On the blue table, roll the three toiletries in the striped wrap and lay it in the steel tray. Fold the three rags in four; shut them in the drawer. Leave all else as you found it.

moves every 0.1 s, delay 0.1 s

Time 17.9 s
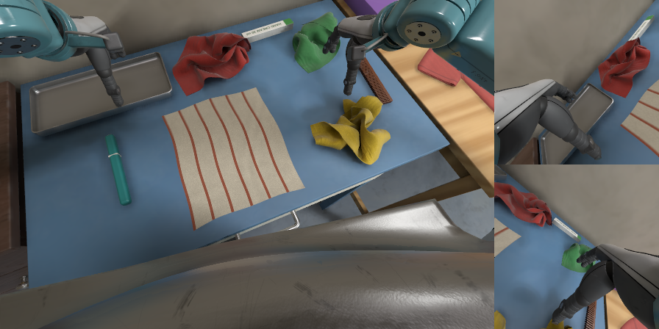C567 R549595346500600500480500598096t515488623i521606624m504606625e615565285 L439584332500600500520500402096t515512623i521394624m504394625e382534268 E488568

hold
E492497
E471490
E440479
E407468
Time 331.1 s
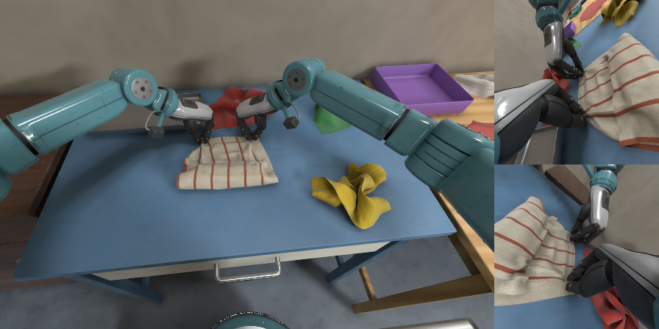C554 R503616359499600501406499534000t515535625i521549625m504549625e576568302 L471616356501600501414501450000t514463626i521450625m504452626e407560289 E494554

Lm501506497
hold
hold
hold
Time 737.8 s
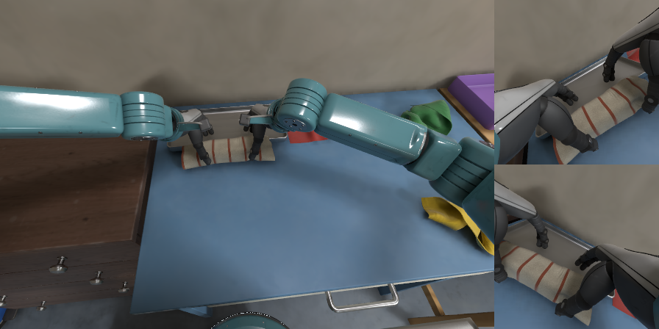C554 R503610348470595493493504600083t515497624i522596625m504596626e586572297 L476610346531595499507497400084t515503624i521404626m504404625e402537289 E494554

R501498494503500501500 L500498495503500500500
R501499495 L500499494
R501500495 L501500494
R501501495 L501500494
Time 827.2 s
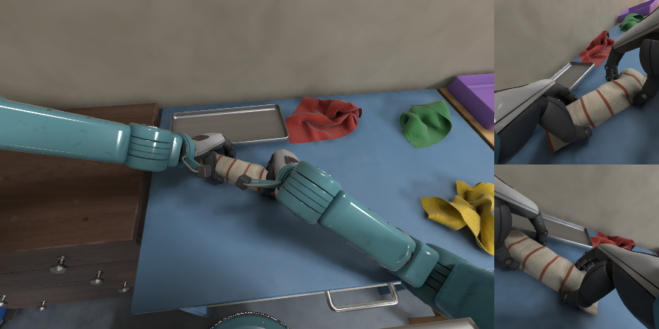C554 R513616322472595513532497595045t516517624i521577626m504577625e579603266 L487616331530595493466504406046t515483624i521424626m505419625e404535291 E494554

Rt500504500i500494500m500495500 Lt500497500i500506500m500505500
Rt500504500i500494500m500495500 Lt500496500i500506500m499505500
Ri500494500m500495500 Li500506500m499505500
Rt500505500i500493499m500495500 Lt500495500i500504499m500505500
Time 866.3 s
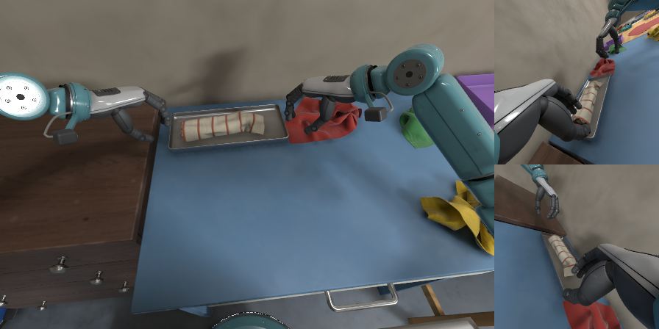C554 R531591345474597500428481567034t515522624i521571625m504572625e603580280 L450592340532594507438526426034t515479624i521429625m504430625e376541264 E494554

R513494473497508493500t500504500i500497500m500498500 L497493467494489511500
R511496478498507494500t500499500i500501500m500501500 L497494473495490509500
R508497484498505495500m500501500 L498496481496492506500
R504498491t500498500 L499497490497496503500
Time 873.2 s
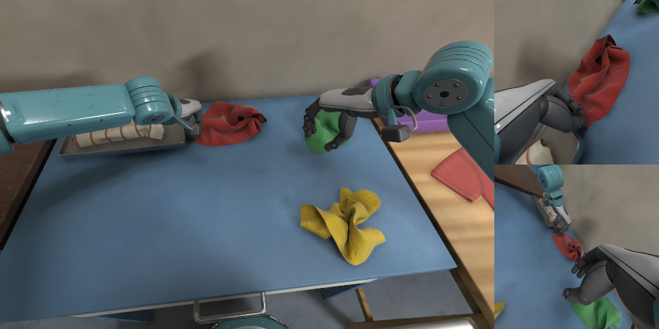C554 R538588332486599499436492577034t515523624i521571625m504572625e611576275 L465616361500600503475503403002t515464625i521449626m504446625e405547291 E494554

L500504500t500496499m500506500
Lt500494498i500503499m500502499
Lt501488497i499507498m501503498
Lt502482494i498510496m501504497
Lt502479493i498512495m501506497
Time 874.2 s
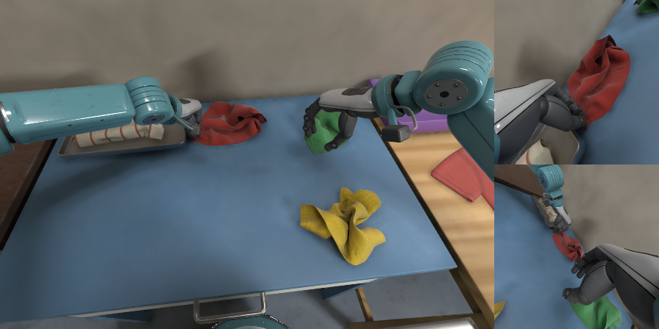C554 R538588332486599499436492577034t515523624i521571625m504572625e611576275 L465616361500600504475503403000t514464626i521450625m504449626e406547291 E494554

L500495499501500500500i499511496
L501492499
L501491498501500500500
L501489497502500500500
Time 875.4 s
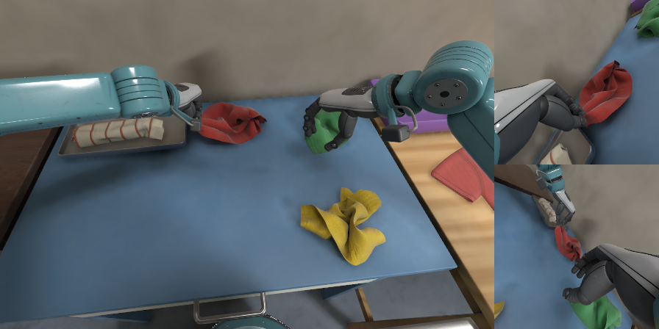C554 R538588332486599499436492577034t515523624i521571625m504572625e611576275 L468599357499599517475516405000t514464626i521450626m504449626e401542288 E494554

L502489497503500501500
hold
hold
L500500500
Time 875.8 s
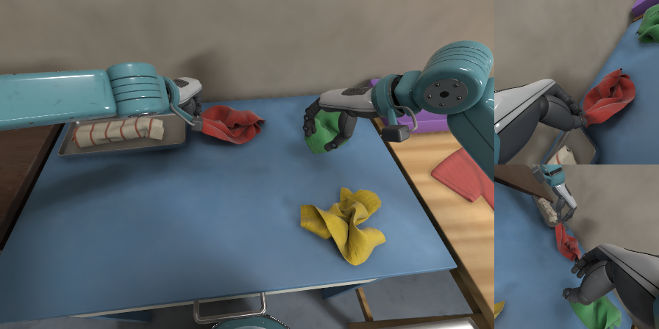C554 R538588332486599499436492577034t515523624i521571625m504572625e611576275 L469596356498598520475519405000t514464626i521450626m504449626e400540288 E494554

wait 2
L501499499
R500500499501500501500 L502494497502500500500
R500499498 L503487495504501500500
R501498496502499502500 L503479492505502501500
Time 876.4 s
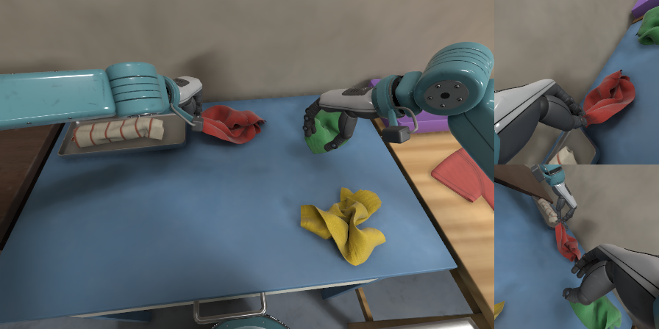C554 R538588331486599499436491577034t515523624i521571625m504572625e611576274 L470594355498597522474521406000t514464626i521450626m504449626e400540288 E494554

R501498495503499503500 L505473489507502501500
R501498494504499503500 L506469488508502502500e495485497
R500498495504499503500 L506469487507502502500e497484498
R500498495503499503500 L506470488507502502500e497486498
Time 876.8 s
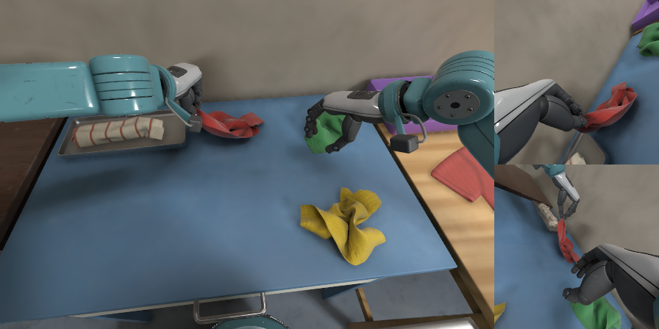C554 R538587329482598504436485575034t515523624i521571625m504572625e613576271 L472582351497595532471530409000t514464626i521450626m504449626e398536287 E494554

R500498495503499503500 L506470488508502501500e499488498
R501498494503499503500 L506470488508502501500e497487497
R501498494503499503500 L506470487507502501500e500487498
R500498495503499503500 L505470488507502502500e500486498
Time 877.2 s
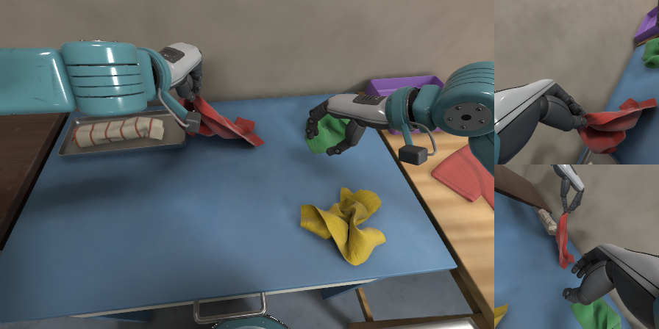C554 R538586327477597508435479573034t515523624i521571625m504572625e616576267 L474569346496590543468540414000t514464626i521450626m504449626e397530286 E494554

R499498495504499503500 L504470488507502502500e499486497
R498498495504499503500 L503470487508502502500e500487497
R497498494504499503500 L502470487508502502500e499486496
R497498495505499503500 L501471487507501502500e497484495
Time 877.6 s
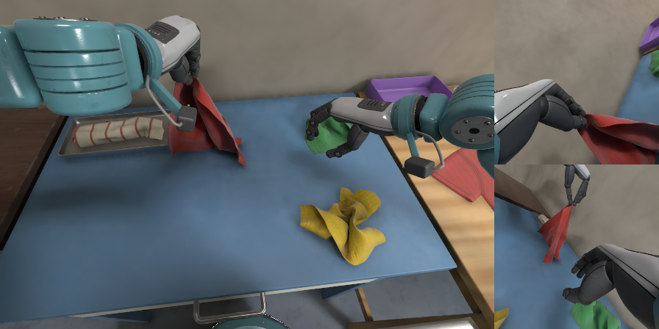C554 R537585325473595513435472571034t515523624i521571625m504572625e618577262 L476556341495585553464548420000t514464626i521450626m504449626e396524285 E494554

R496497495505499503500 L501470487507501502500
R496497494505499503500 L501470486507502502500
R496497494504499504500 L500470486507502502500
R496497495504499504500 L500470487508502502500
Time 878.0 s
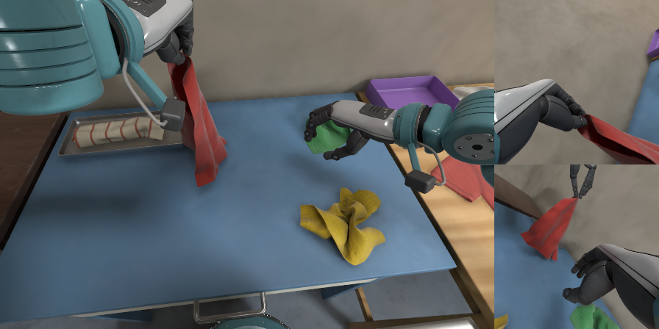C554 R535584323468593519436464568034t515523624i521571625m504572625e619578258 L476543335494579562461555426000t514464626i521450626m504449626e395518282 E494554

R496497495505499503500 L500470486508501502500e499484493
R495498494505499503500 L500470486507501502500e500482492
R496498494505499503500 L500471487507501502500e498484492
R497498496504499503500 L501476490506502502500e498488493
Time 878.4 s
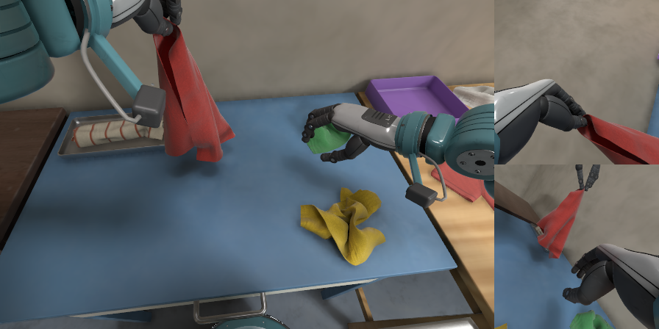C554 R533583321464590525437456564034t515523624i521571625m504572625e619579254 L476529330494571570458562434000t514464626i521450626m504449626e395511279 E494554

R498498497503499502500 L501483493504501502500e499490495
L500492496
L500497499501500500500
L500500500
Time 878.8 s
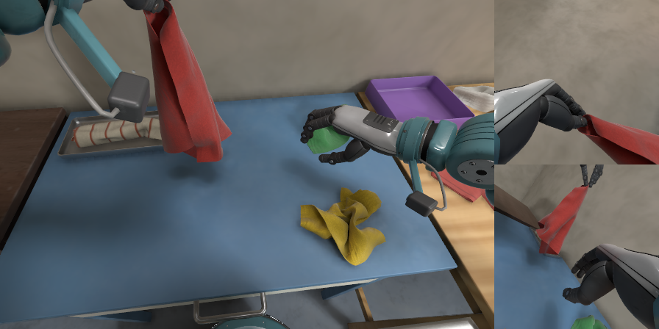C554 R533582320461588528437452562034t515523624i521571625m504572625e619580252 L476523327493567574456564438000t514464626i521450626m504449626e394507277 E494554

hold
hold
hold
hold
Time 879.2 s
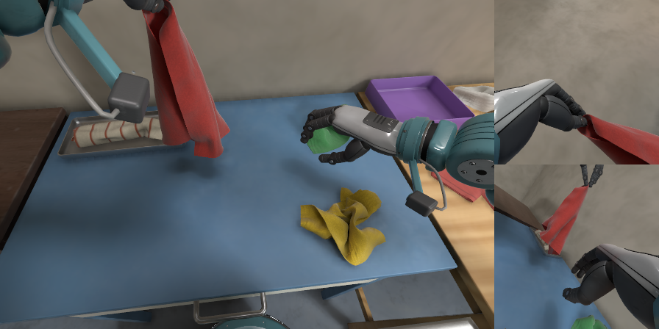C554 R533582320461588528437453562034t515523624i521571625m504572625e619580252 L476523327493567574456565438000t514464626i521450626m504449626e394507277 E494554

R499500500
hold
hold
hold
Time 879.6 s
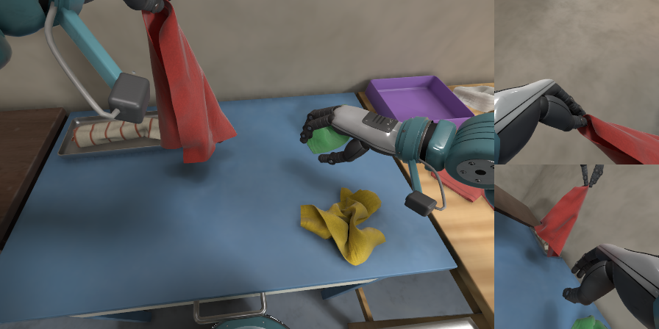C554 R532582320461588528437453562034t515523624i521571625m504572625e619580252 L476523327493567574456565438000t514464626i521450626m504449626e394507277 E494554

hold
hold
hold
hold
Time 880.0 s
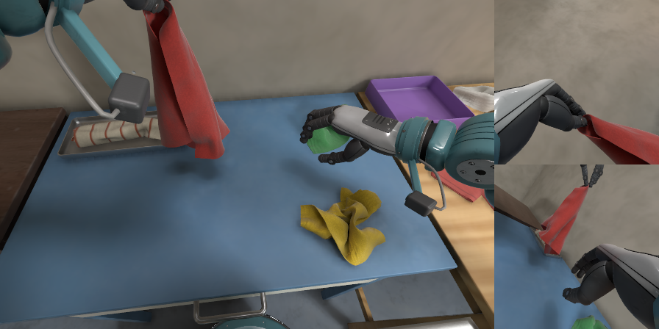C554 R532582320461588528437453562034t515523624i521571625m504572625e619580252 L476523327493567574456565438000t514464626i521450626m504449626e394507277 E494554

hold
hold
hold
hold
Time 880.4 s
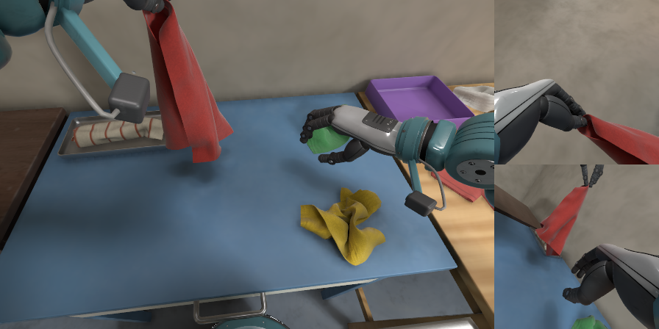C554 R532582320461588528437453562034t515523624i521571625m504572625e619580252 L476523327493567574456565438000t514464626i521450626m504449626e394507277 E494554

hold
hold
hold
hold
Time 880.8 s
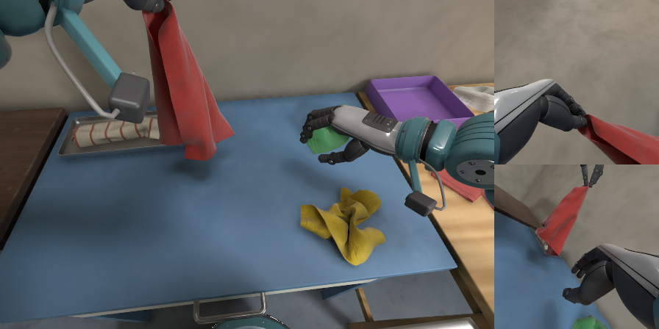C554 R532582320461588528437453562034t515523624i521571625m504572625e619580252 L476523327493567574456565438000t514464626i521450626m504449626e394507277 E494554

hold
hold
hold
hold
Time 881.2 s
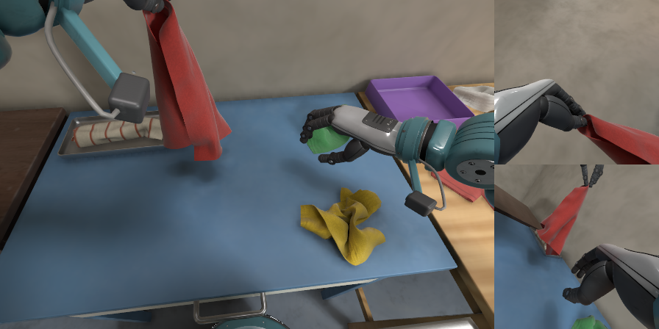C554 R532582320461588528437453562034t515523624i521571625m504572625e619580252 L476523327493567574456565438000t514464626i521450626m504449626e394507277 E494554

hold
hold
hold
hold
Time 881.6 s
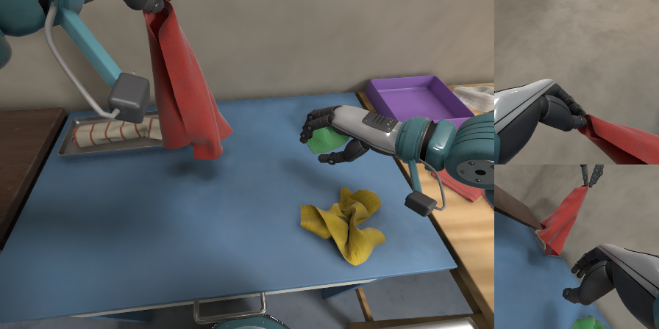C554 R532582320461588528437453562034t515523624i521571625m504572625e619580252 L476523327493567574456565438000t514464626i521450626m504449626e394507277 E494554

hold
hold
hold
hold
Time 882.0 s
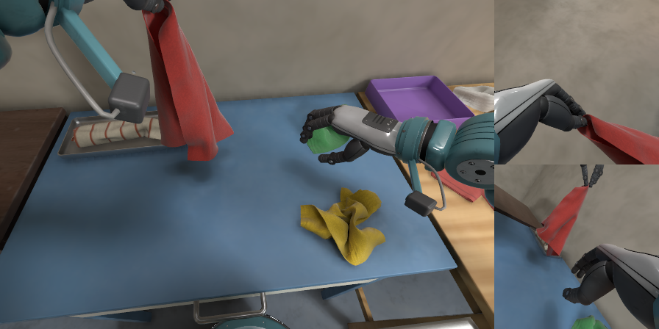C554 R532582320461588528437453562034t515523624i521571625m504572625e619580252 L476523327493567574456565438000t514464626i521450626m504449626e394507277 E494554

hold
hold
hold
hold
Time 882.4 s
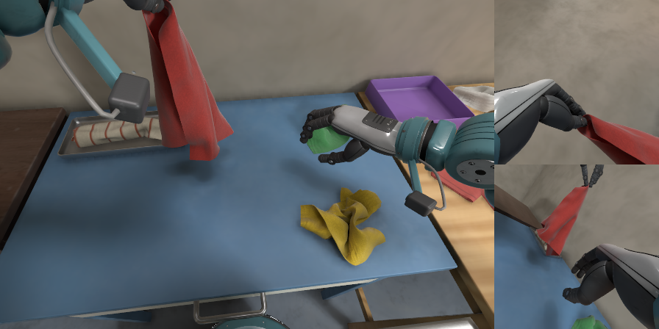C554 R532582320461588528437453562034t515523624i521571625m504572625e619580252 L476523327493567574456565438000t514464626i521450626m504449626e394507277 E494554

hold
hold
hold
hold
hold
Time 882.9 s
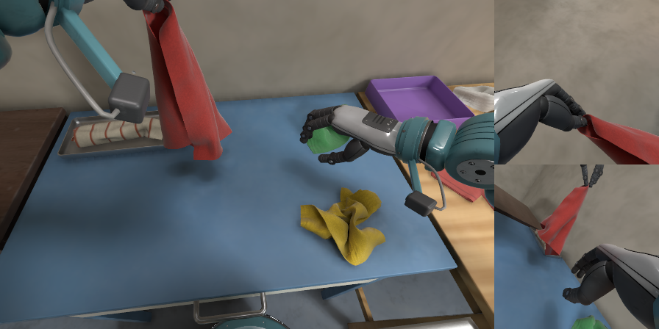C554 R532582320461588528437453562034t515523624i521571625m504572625e619580252 L476523327493567574456565438000t514464626i521450626m504449626e394507277 E494554

hold
hold
hold
hold
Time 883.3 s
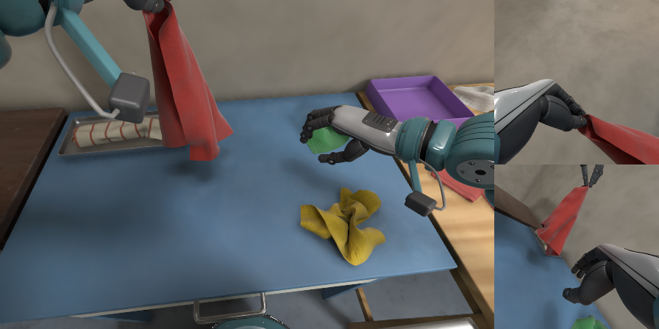C554 R532582320461588528437453562034t515523624i521571625m504572625e619580252 L476523327493567574456565438000t514464626i521450626m504449626e394507277 E494554

hold
hold
R499500502499501501500t500499500i500501500 L499500501500498498500
R497499503497503502500t500495500i500505500m500505500 L499500501499495495500
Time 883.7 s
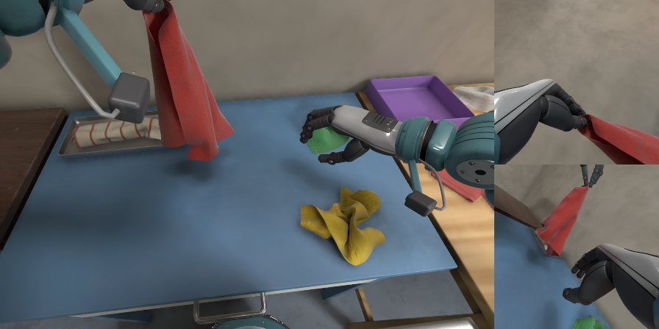C554 R532582320461588528437453562034t515523624i521571625m504572625e619580252 L476523327493567574456565438000t514464626i521450626m504449626e394507277 E494554

R496499505496505502500t500495500 L498499502499491492500
R495498507495506503500t500496500 L497499503499488490500
R494498508495507503500m500501500 L497499504499487489500
R494498508495507503500 L497499504498487489500
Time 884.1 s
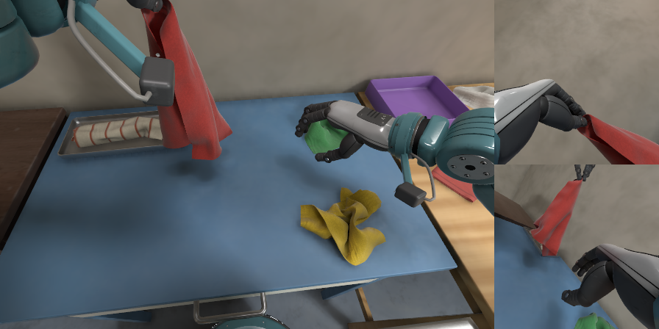C554 R530582322460588525444455569043t515518624i521576626m504577625e616583255 L475523328492569572473568432000t514464626i521450626m504449626e398507280 E494554

R494498508495506503500 L497499504498487489500
R494498508495506503500 L498499503499487489500
R494498508495507503500 L498500503499487489500e513496507
R494497507495507503500 L497500503498487489500e513492504
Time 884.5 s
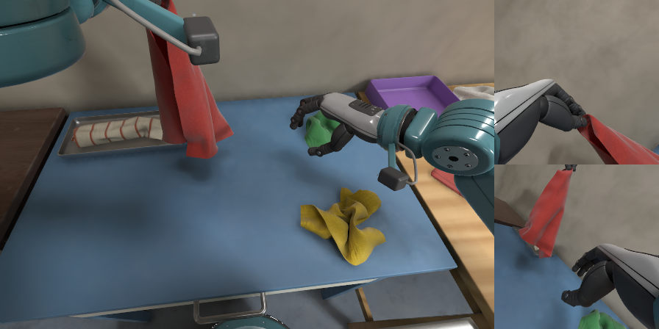C554 R528581326458588523453458577044t515518624i521576626m504577625e611587260 L474523330490572568498569427000t514464626i521450626m504449626e404507284 E494554

R494497507495507503500 L496499503498487489500e512489501
R494498507494507503500 L497499503499487489500e511486499
R494498508494507504500 L497500504499487489500e512487499
R494497508495506504500 L497499504498487489500e511485497
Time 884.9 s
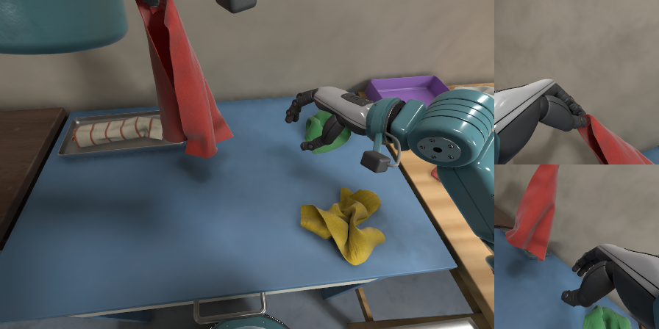C554 R525580329456588520463463585044t515518624i521576626m504577625e605590265 L472523331490576565523565428000t514464626i521450626m504449626e409503285 E494554

R493498507495506503500 L497499503498487489500e511486497
R493498507495507503500 L497499503499488489500e510488497
R494498508495507503500 L497499504499488489500e509489497
R494498507495506503500 L497499503498487489500e509489497
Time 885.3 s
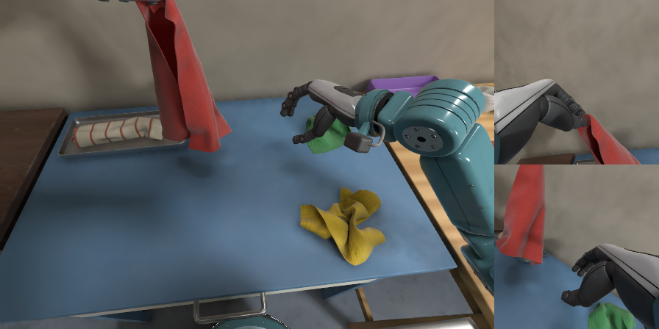C554 R522579332453587517474468591044t515518624i521576626m504577625e599592269 L471523332491579561547558433000t514464626i521450626m504449626e414497283 E494554

R494498507495507503500 L497499503498487489500e508489496
R494498507495507503500 L497499504499487489500e508490496
R494498507495507503500 L496499504499487489500e508489495
R494498507495506503500 L497499503498487489500e509489495
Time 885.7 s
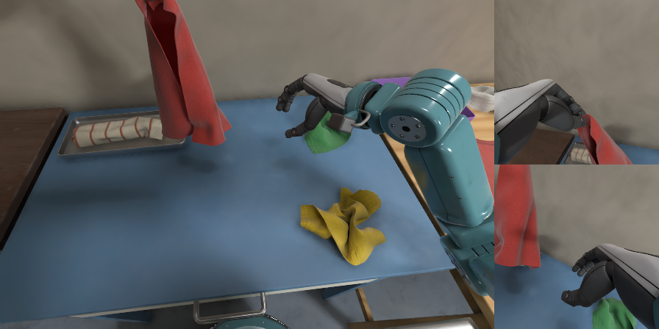C554 R520578335451586516484474595044t515518624i521576626m504577625e593593273 L470523334493581558568546443000t514464626i521450626m504449626e418493282 E494554

R493498505496506505500 L497500502498487490500e509491496
R493499504497506506500 L497500502498486491500e512490496
R493500503498506506500 L497500503498485492500e514489495
R492500502498506506500 L498499502498485492500e515490495
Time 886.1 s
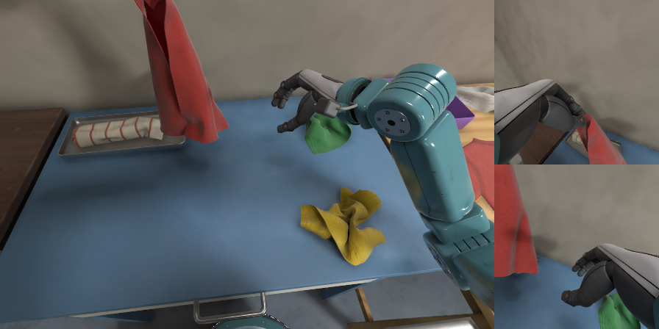C554 R517577337446583515495479598044t515518624i521576626m504577625e588594276 L468523335493584554584534457000t514464626i521450626m504448626e422489280 E494554

R492501502498505506500 L498500502498485493500e514492496
R492500502498505506500 L497500503498485493500e514492496
R492500502498506506500 L497500503499485492500e513491495
R492500502498506506500 L497500502498485492500e513492495
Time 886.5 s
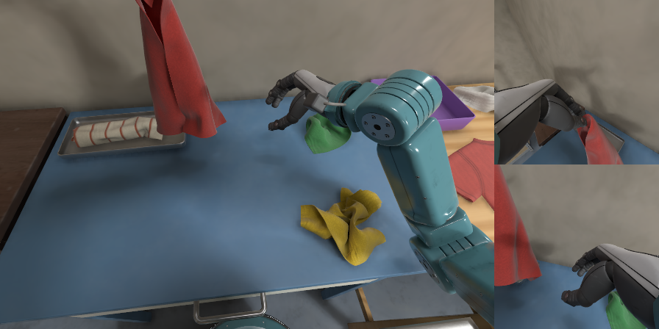C554 R513577338440578518505482598044t515518624i521576626m504577625e583596275 L467523336491586550594523476000t514464626i521450626m504449626e429484278 E494554

R492500502498506506500 L497500502498485492500e513494496
R492501502498506507500 L497500502498486492500e513495496
R492500502498505507500 L497500503498486492500e513495496
R492500502498505506500 L497499503498485492500e513496497
